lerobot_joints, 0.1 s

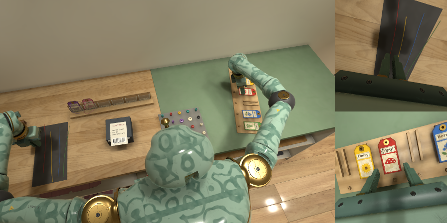R joints 112 53 -112 68 116 -110 159, 573 -522 51, -13 -39 -91, -95 32 0, 59. L joints 109 76 -95 82 -124 109 -32, 503 540 78, 0 0 -100, -5 -100 0, 8. Torso joints 205. Base. Camera 20 84 964, 48 -15 -86, -27 -96 2
{"right_j1.pos": 112.1, "right_j2.pos": 53.2, "right_j3.pos": -111.5, "right_j4.pos": 67.7, "right_j5.pos": 115.5, "right_j6.pos": -110.3, "right_j7.pos": 158.9, "right_grip.pos": 53, "left_j1.pos": 109.5, "left_j2.pos": 76.2, "left_j3.pos": -95.5, "left_j4.pos": 81.6, "left_j5.pos": -123.6, "left_j6.pos": 108.7, "left_j7.pos": -32.3, "left_grip.pos": 8, "t1.pos": 205.0, "forward.pos": 0.0, "left.pos": 0.0, "turn_left.pos": 0.0}

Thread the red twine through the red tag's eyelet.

{"right_j1.pos": 109.9, "right_j2.pos": 52.9, "right_j3.pos": -111.3, "right_j4.pos": 67.1, "right_j5.pos": 113.7, "right_j6.pos": -107.6, "right_j7.pos": 157.9, "right_grip.pos": 53, "left_j1.pos": 104.4, "left_j2.pos": 76.0, "left_j3.pos": -95.2, "left_j4.pos": 81.5, "left_j5.pos": -120.8, "left_j6.pos": 101.9, "left_j7.pos": -29.3, "left_grip.pos": 8, "t1.pos": 205.0, "forward.pos": 0.0, "left.pos": 0.0, "turn_left.pos": 0.0}
